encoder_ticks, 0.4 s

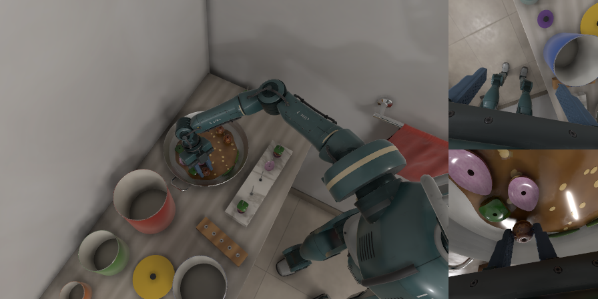R joints 32 78 -54 68 -71 80 -125, 340 -529 30, -12 39 -91, -96 -27 1, 32. L joints 98 9 -82 76 96 -101 69, 481 -12 302, 0 0 -100, 0 -100 0, 110. Torso joints 480. Base. Camera 474 -89 1083, -20 -41 -89, -91 42 1
2411,2931,1431,2820,1241,2955,624,32,3163,2146,1117,2917,3136,899,2833,110,480,0,0,2048

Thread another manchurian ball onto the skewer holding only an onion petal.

2410,3012,1445,2915,1273,2972,652,31,3163,2146,1118,2918,3136,899,2833,110,480,0,0,2048
